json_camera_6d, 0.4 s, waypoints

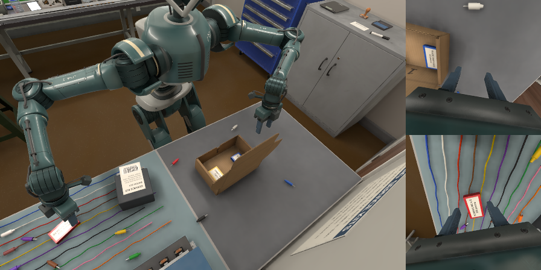R -440 261 693, -20 69 70, 81 51 -28, 60. L 264 -32 929, 1 69 72, 81 -43 40, 54. Base. Camera 813, 9 -60 -79
{"right": {"position": [-0.440, 0.261, 0.693], "rotation": [0.553, -0.507, 0.661, 0.810, 0.514, -0.283], "gripper": 0.060}, "left": {"position": [0.264, -0.032, 0.929], "rotation": [-0.590, -0.582, 0.560, 0.807, -0.430, 0.405], "gripper": 0.054}, "base": [0.000, 0.000, 0.000]}

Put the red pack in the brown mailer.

{"right": {"position": [-0.449, 0.290, 0.729], "rotation": [0.552, -0.507, 0.662, 0.811, 0.511, -0.285], "gripper": 0.060}, "left": {"position": [0.264, -0.032, 0.929], "rotation": [-0.590, -0.582, 0.560, 0.807, -0.429, 0.405], "gripper": 0.054}, "base": [0.000, 0.000, 0.000]}
